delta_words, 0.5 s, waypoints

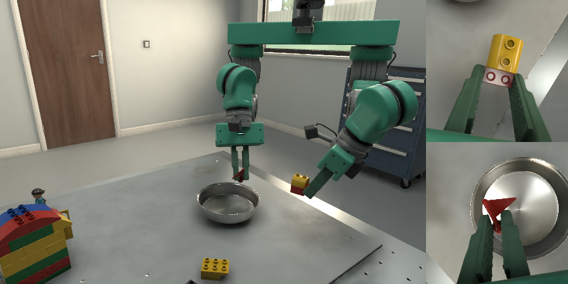R 67 319 613, 4 91 -42, -100 1 -8, 12. L 221 328 583, -38 88 27, 58 0 81, 31. Base. Camera 399, 0 34 94, 100 0 0

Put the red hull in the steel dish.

R left 60 down 23 away 12 tipaway 17 cw 1 tipleft 2 close 12 L right 0 tipaway 0 close 31 B500500500
